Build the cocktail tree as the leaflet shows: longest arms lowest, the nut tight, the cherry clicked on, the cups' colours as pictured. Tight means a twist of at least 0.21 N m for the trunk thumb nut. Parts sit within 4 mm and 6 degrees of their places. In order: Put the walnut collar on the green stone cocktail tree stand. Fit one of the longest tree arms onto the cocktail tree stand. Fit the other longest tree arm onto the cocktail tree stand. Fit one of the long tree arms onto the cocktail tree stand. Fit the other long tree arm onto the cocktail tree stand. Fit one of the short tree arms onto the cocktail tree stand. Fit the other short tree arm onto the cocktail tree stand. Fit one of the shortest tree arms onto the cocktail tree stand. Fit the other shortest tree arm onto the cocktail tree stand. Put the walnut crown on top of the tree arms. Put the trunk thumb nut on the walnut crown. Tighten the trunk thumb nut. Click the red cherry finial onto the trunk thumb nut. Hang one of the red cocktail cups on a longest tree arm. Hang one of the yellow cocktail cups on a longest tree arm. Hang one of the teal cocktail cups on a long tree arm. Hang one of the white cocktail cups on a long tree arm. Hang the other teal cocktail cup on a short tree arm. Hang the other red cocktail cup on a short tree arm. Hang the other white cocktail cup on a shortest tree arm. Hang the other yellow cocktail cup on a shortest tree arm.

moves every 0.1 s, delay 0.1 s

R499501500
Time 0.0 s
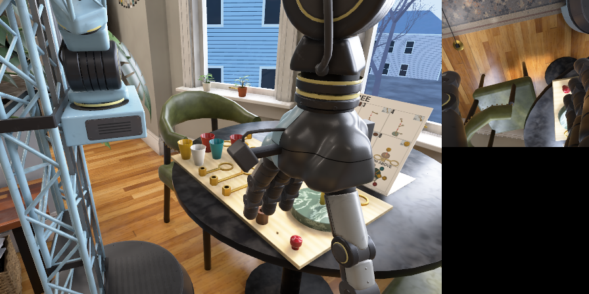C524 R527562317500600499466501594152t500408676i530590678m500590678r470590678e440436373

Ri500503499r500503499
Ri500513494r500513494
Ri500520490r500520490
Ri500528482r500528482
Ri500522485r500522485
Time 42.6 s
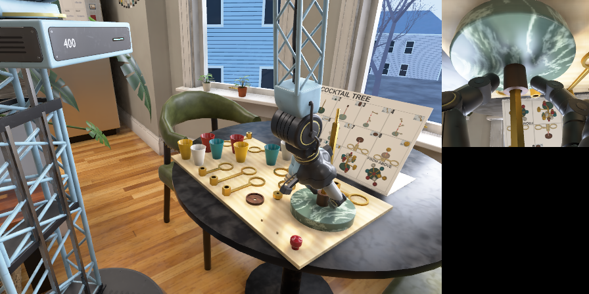C524 R573611415544585530453493588044t500465676i530615665m500532678r470615665e519441375

Ri500507494r500507494
hold
Ri500505496r500503498
Ri500505496
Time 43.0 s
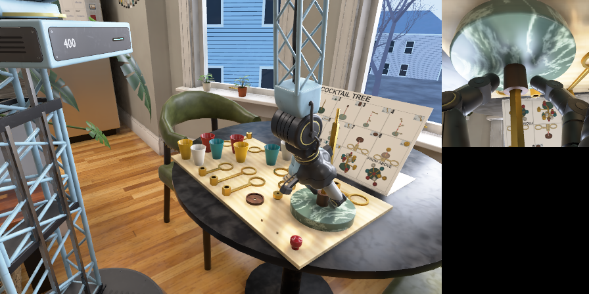C524 R573611415544585530453493588044t500465676i530620661m500532678r470624658e519441375

Rm500501500
R500499498t500503500m500497500
R497495497t500502500m500496499
R491490496500499500500t500507499i500498502m500488497r500499501
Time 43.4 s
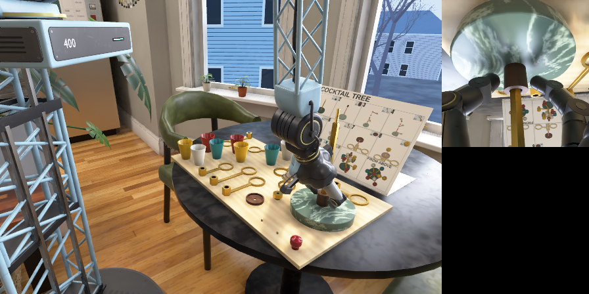C524 R573610415544585530453493588042t500466676i530624657m500531678r470623658e519440375

R481486494500497500500t500502500i500500499m500499500r500502498e498480515
R473484495500492500500t500504499i500499500m500496499r500501499e496481509
R467487500501485500500t500499500i500501498m500504501r500502498
R466491509501479500500i500505496m500503501r500503497
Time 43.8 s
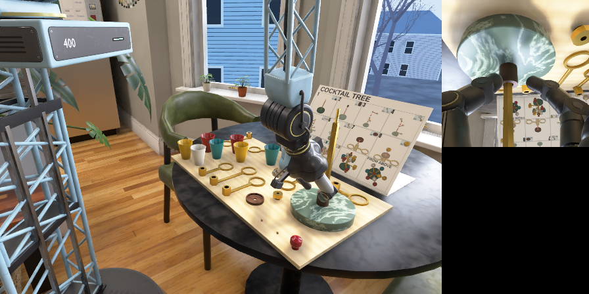C524 R561603414540585535443494582032t500470675i530619662m500526677r470622659e514432369

R466495515501475500500t500499501i500505496r500503497
R468497517501474500500i500505496
R471497515501476500500i500503497
R474497514502477501500r500504496
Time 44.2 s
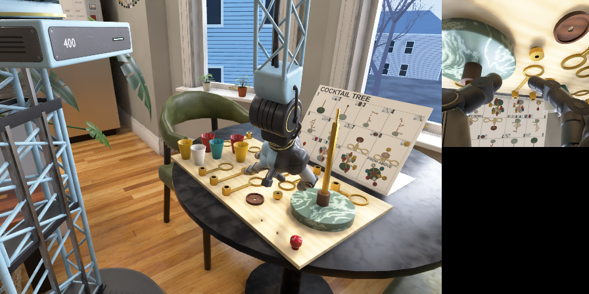C524 R548601420528585546420494560037t500469676i530624658m500529678r470622659e512431362

R476498514502477501500e505500512
R475500514501477500500i500503497e513495535
R473501518501477500500i500504496e517494546
R470501520501475501500e517495549
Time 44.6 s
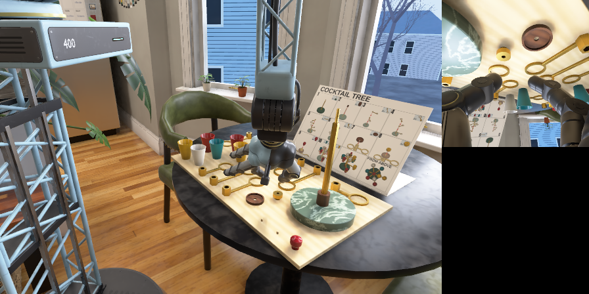C524 R536600427511584553405494530037t500469676i530622660m500529678r470622659e511431361

R467502519501473501500e517496553
R466504520500472500500i500503497
R465505522500472500500
R463505523501472501500
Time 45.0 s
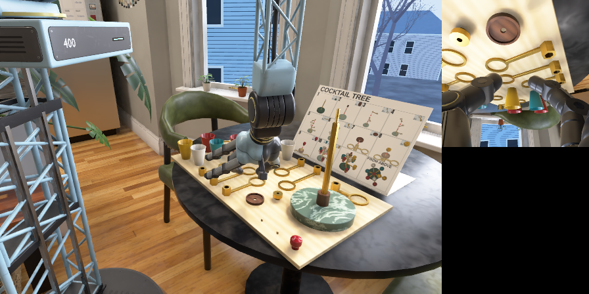C524 R519601436488584553401494487037t500469676i530621660m500529678r470622659e516429380

R463505522500473501500
R465505522500474501500
R470505519500478501500i500503497
R478504513500484501500
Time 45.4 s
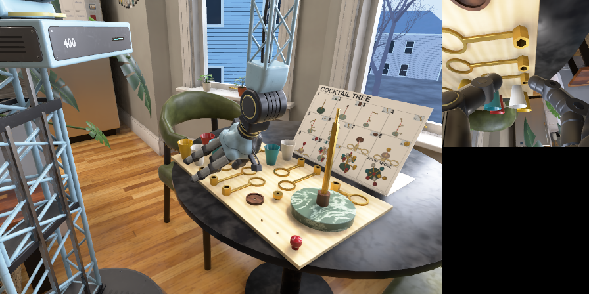C524 R505603444470584546411494455037t500469676i530621660m500529678r470622659e518430394

R488503507500491501500
R495502502500496500500i500503497
hold
hold
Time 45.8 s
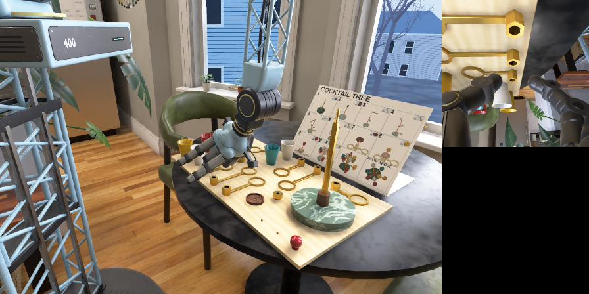C524 R500603447465584542417493444037t500469676i530619662m500529678r470622659e519431402

Ri500503497
hold
R499503500i500503497
R498507502i500503497
R496514505
R494521509
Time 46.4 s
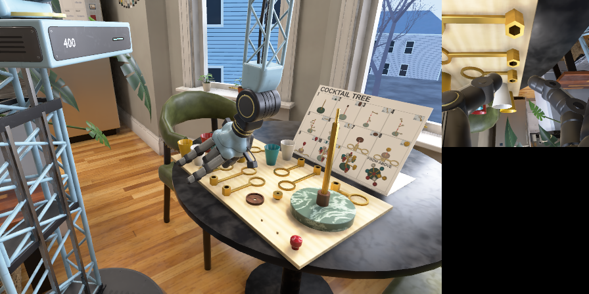C524 R500604447465584542417493444037t500469676i530617664m500529678r470622659e519432402

R494525511
R495525508i500506495
R497520504500500500500
R499514500
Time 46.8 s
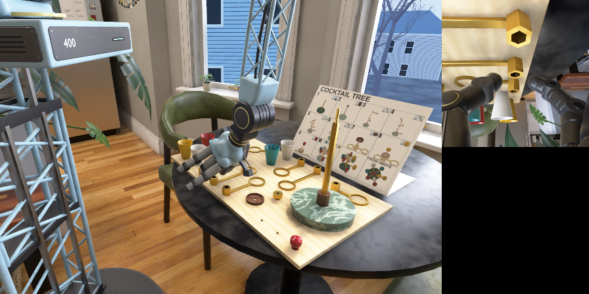C524 R497615452464583542417493444037t500469676i530616664m500529678r470622659e523443403

R499508499i500505496e503509519
R499504499i500505496e501504518
Ri500505496e501503521
Ri500504496
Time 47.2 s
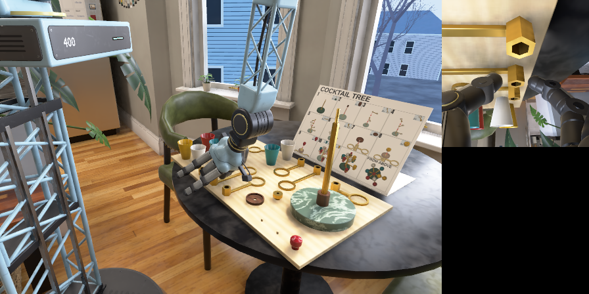C524 R498617452465583543417494444036t500469676i530621660m500529678r470622659e523445401

Ri500503497
Rt500503500m500497500r500503498
Rt500506500m500493500
Rt500510500m500490500
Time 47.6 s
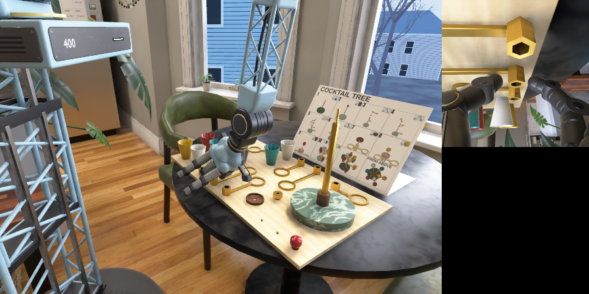C524 R498617452465584543417494444036t500470676i530624657m500528678r470623659e523445401

Rt500503500m500496499r500501499
Rt500509497i500496504m500486495r500496503
Rt500516493i500493506m500474488r500493506
Rt500522491i500493506m500466483r500493506
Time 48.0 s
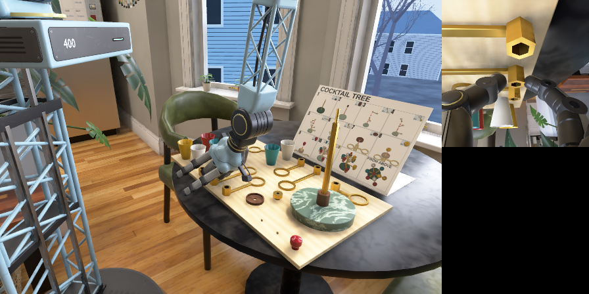C524 R497617452465584543417494444023t500475675i530624657m500522678r470624658e523445401

Ri500492506r500492506
Rt500521492i500492506m500467484r500492506
Ri500492506r500492506
Ri500492505r500492505
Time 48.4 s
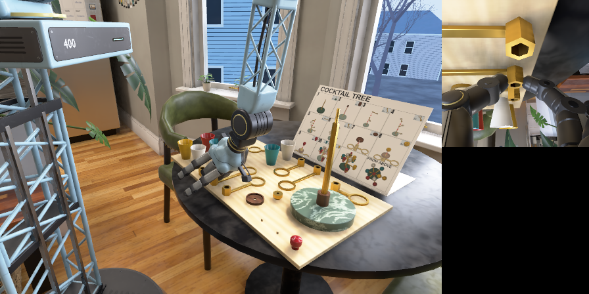C524 R497618452465584542417494444017t500479674i530615665m500519677r470614665e523445401

Ri500492505r500492505
R500500498i500492505r500492505
R500497498i500492504r500492505
R500489498
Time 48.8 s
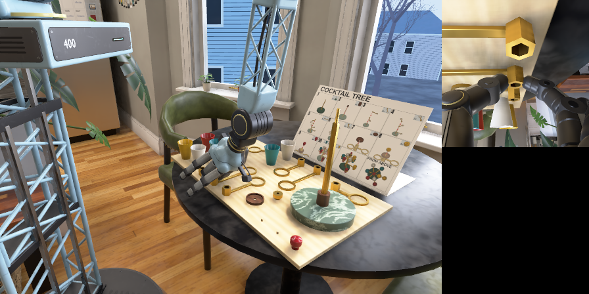C524 R497617452465584542417493444017t500479674i530605671m500519677r470605671e523445402

R502478498500502500500t500519492i500496502m500469485r500496502
R506467496500508500500t500513495i500494503m500477490r500497501
R511459492500515501500t500508497i500493503m500484494r500497501
R516456488500520501500t500511497i500495502m500481493r500497501
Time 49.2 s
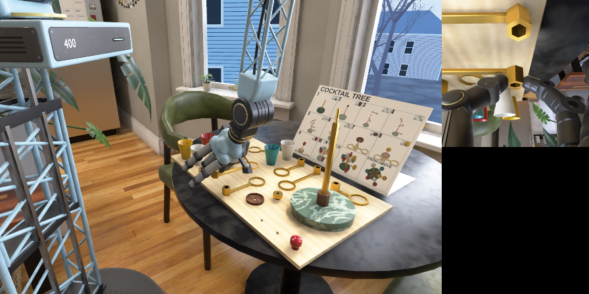C524 R499608452467584544414493449018t500478674i530598675m500519677r470598675e521436400

R520456487500524500500t500514495m500477491r500497501e480460476
R522457486501527500500t500517493m500474488e478463469
R523457484501528500500t500519492i500501500m500471487e476465472
R523460485501527500500t500521491m500469485e475467475
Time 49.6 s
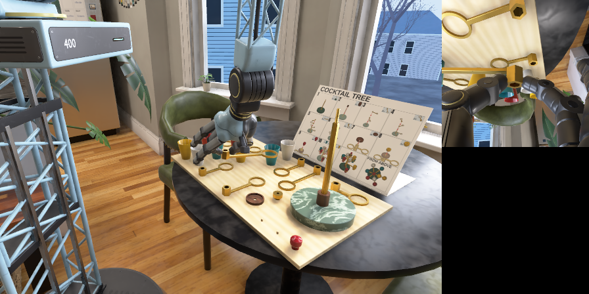C524 R507589447484584552402493481018t500477675i530593677m500519677r470595676e512418384

R522463487501526500500m500470485
R522466486501525500500t500520492m500471486
R521469486500524500500e482471510
R521472487500524500500e487468534
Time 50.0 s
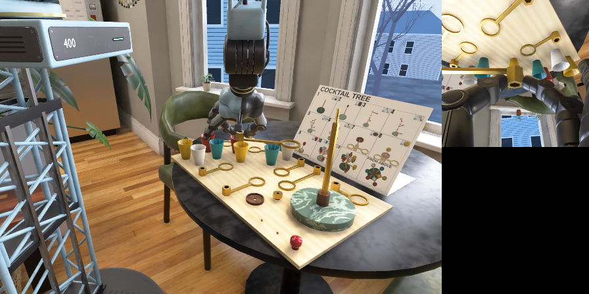C524 R517572442505584554402493520017t500478675i530595677m500519677r470594676e499404369

R524472488500525499500e488467543
R525471485500526499500e487467546
R526471483500527500500
R526474484500528500500
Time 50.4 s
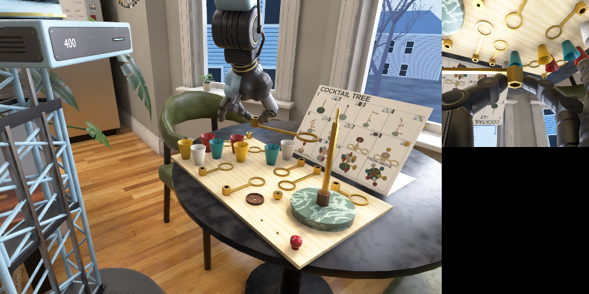C524 R528558437527584547420492559017t500478675i530594677m500519677r470594676e488387377

R527477485500528499500
R528479485499527499500
R528481483499527500500t500519492m500472487
R529483483499528500500
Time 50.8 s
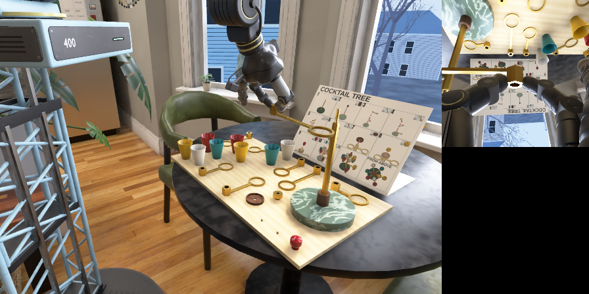C524 R538549432542584535446492584017t500478675i530594677m500519677r470594676e482380386

R530486484499527500500
R531487485499526500500
R529489485499525500500
R526491486498523500500
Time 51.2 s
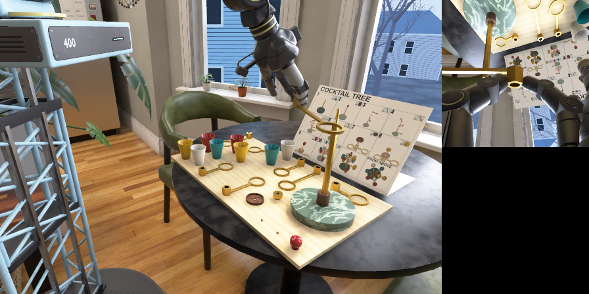C524 R553541425553584514487492599018t500478675i530594677m500519677r470594676e477374403

R525493487498521500500
R525494487498520500500
R524496486499520500500e500511575
R523497487499520500500e500515577
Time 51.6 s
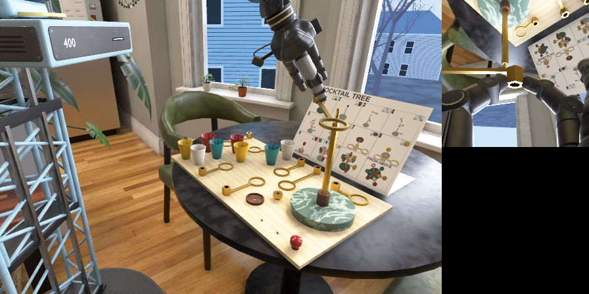C524 R562538421554584498515492599018t500478675i530594677m500519677r470594676e477374416

R520501488499518500500
R518505491498515500500
R511509493498509500500
R505509496499504500500
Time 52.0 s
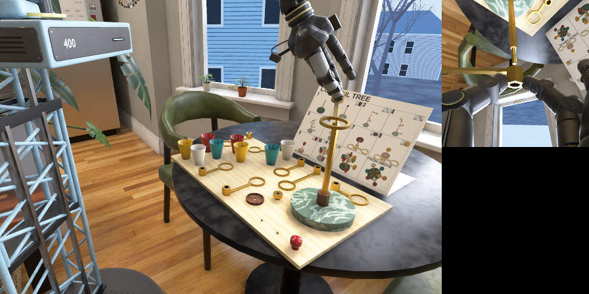C524 R571537417552584484540492591018t500478675i530594677m500519677r470594676e478379431

R500508495
R499505496499500500500t500516494m500476490
Rt500511496i500499500m500484494r500498501
Rt500507498m500489497
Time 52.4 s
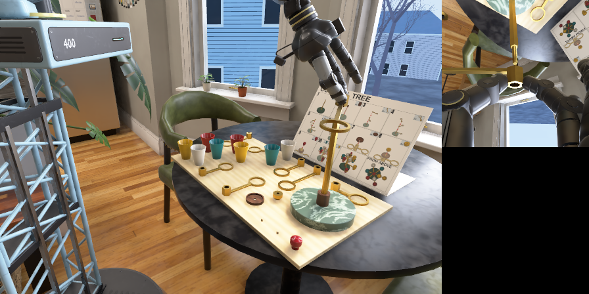C524 R572539416552584482544493590018t500478675i530594677m500519677r470594676e479381435

R499504496r500499500
Rm500489496
R499505497500501500500t500508497r500501499
R499506498500502500500
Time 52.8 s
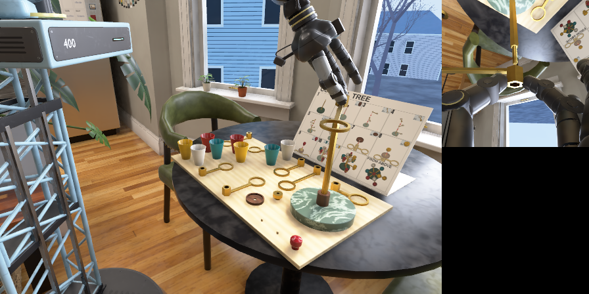C524 R572539416552583481544493590019t500477675i530593677m500519677r470593677e479381436

R498510498500502500500
R498515498500502500500
R498519497500502500500
R499522497
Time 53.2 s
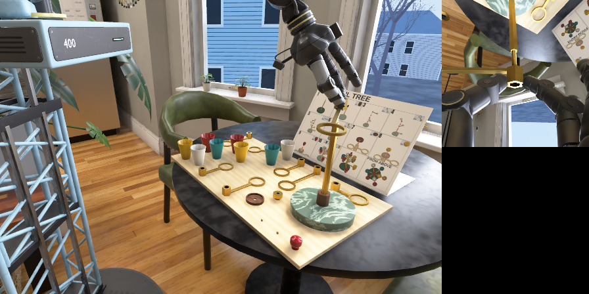C524 R572542417552583480546493589019t500477675i530593677m500519677r470594676e481383438

R499522497500500500500t500507497i500501499m500490496r500501500
R499520497
R499518497
R499517498t500508497m500489496
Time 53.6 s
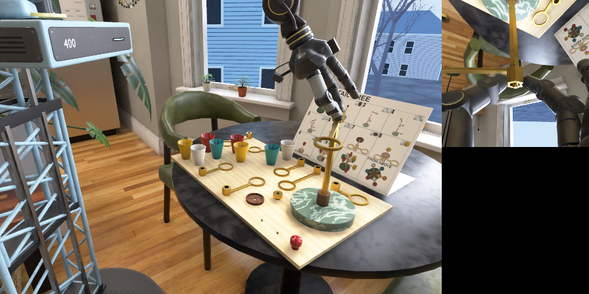C524 R572549417552583479547493588019t500477675i530594676m500519677r470595676e486389439

R499518498t500509497m500487496
R499519497t500510497
R499524497
R500531497e514529529
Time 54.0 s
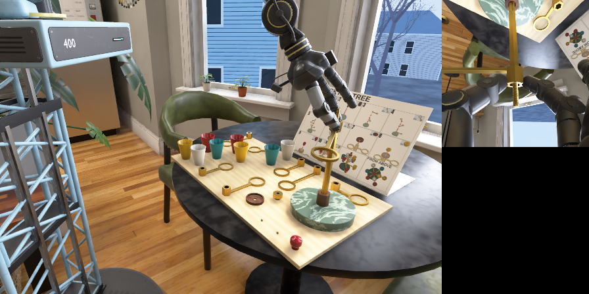C524 R572556417552583479546493588019t500477675i530594676m500519677r470595676e490393439

R500538497t500512496m500483494e517534528
R500541496t500510497i500499501m500486495r500499501e518538529
R500542497t500511496i500500501m500484494r500499500e517539530
R500542497t500513495m500481492e516540529
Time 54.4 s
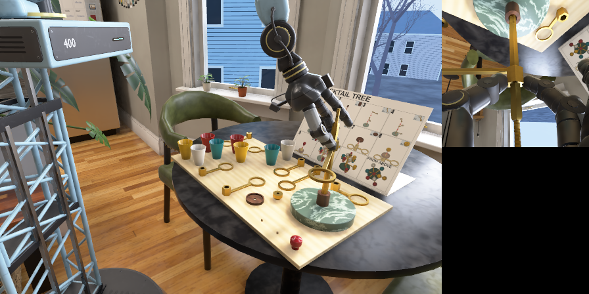C524 R572570417552583479547493588018t500478675i530594676m500519677r470595676e499404438

R500542497t500515494m500478491e515542528
R500541497t500509497i500498500m500486495r500499501
R499539498t500510497i500499500m500485495r500500501
R499537498t500512496m500481493
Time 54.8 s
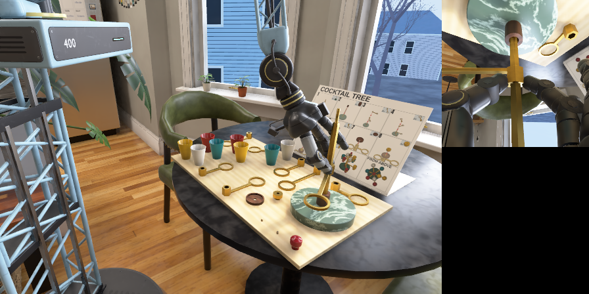C524 R572588417552583479547493588018t500478675i530594677m500519677r470594676e508419438

R500531497t500514494i500501499m500478491r500501500
R500523497t500509497i500499500m500487495r500499500
R499514498i500501500r500500499
R500509498t500508497i500501500m500488496
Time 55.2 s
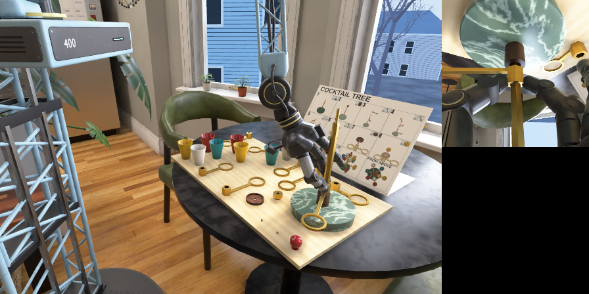C524 R572600417552583479547493588018t500478675i530593677m500519677r470594677e513430439

Rt500509497m500486495
R500506498t500511496m500482493
Rt500513495m500478491r500501500
Rt500516494m500475489
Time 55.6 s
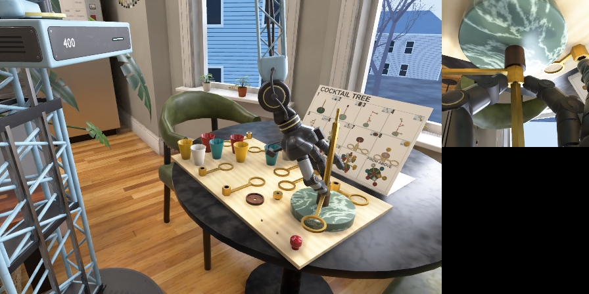C524 R572601417552583479547493588018t500478675i530594677m500520677r470594676e514432440

Rt500517493m500473488
Rt500508497m500487495
Rt500499500m500500501r500499500
Rm500501500
Rt500499500
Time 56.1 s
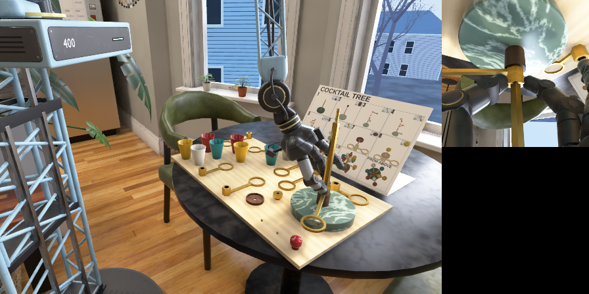C524 R572602417552583479547493588020t500478674i530594677m500521678r470594676e514432440

Rt500498501m500500499
Rt500497501i500502499m500501500r500502499
Rt500492501i500506497m500506500r500506497
Rt500489502i500516491m500508500r500518491
Rt500487503i500520488m500506501r500520489
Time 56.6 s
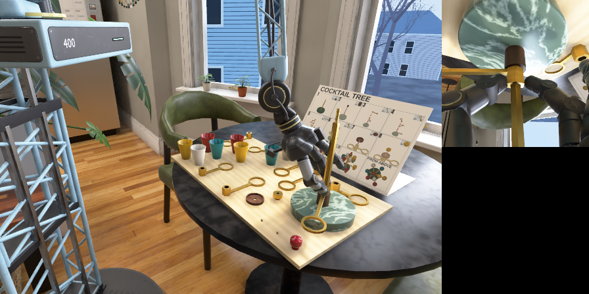C524 R572602417552583479547493588025t500476673i530597675m500525677r470597675e514432440

Rt500487504i500520488r500516490
Rt500487504i500515489r500514489
R498505496t500487504i500510492r500511492
Rt500487503r500508494
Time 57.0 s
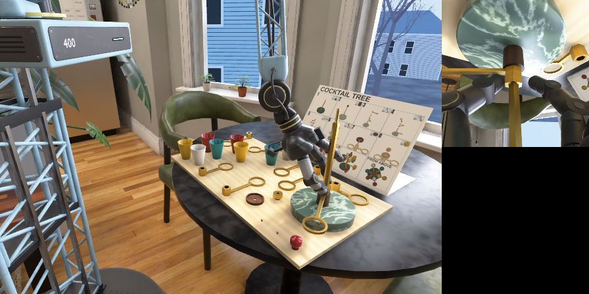C524 R572601417552583479546493588035t500471675i530621660m500529678r470620660e514432440

Rt500487503r500504497
Ri500502499
Rt500488503e494508529
Re492511538
Re490513544
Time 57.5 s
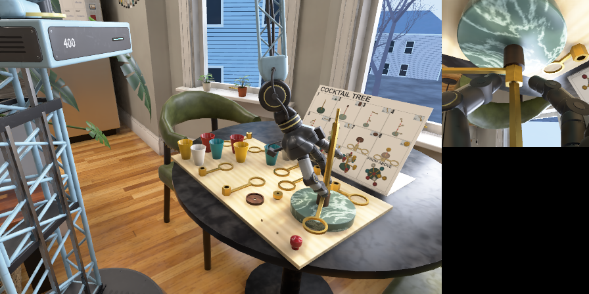C524 R572601417552583479546493588038t500468676i530625657m500529678r470624657e513432441

Re488514547
Rt500491502e487515547
Rt500492502e487516545
Re487516543
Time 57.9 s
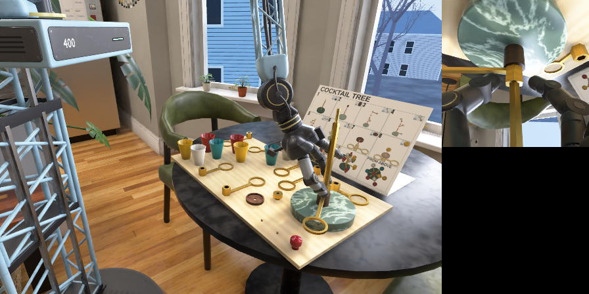C524 R572601417552583479546494588040t500466676i530625657m500529678r470624657e510435453

Rt500493502e487517542
Re486517542
R497505498e486517539
R495502499t500494502e486509533
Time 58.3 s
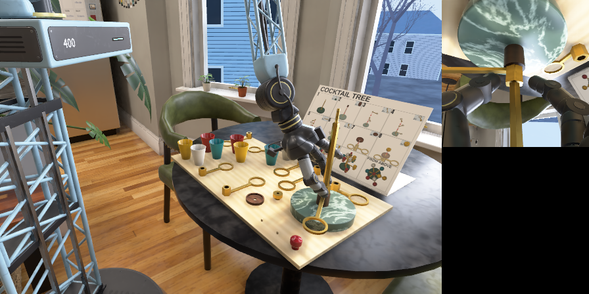C524 R572601417552583479546494588039t500466676i530625657m500529678r470624657e508437459

R492496502501500500500
R487489508501498500500t500496501
R484483516501494499500t500503499
R487484524501487500500t500506498
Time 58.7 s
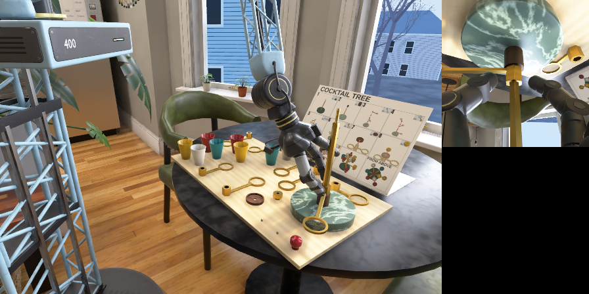C524 R568598420552583481544493589045t500461678i530625657m500529678r470624657e503433463

R494488529500481500500t500507498
R500492530500477500500
R505494531501474500500
R508495530501473501500
